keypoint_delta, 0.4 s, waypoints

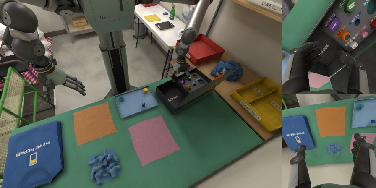R -339 464 342, 0 100 0, 93 0 36, 126, tips 0 -75 145, 23 74 147, 0 74 147, -23 74 147. L 282 679 633, 16 98 -11, 91 -19 -37, 46, tips 0 32 144, 23 -31 147, 0 -31 147, -23 -31 146. Base. Camera 820, 0 81 59, 100 0 0

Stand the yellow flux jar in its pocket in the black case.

R499500500501501500501501500 L356499481491511547470496495t500500500i500500500m500500500r500500500 B500500500
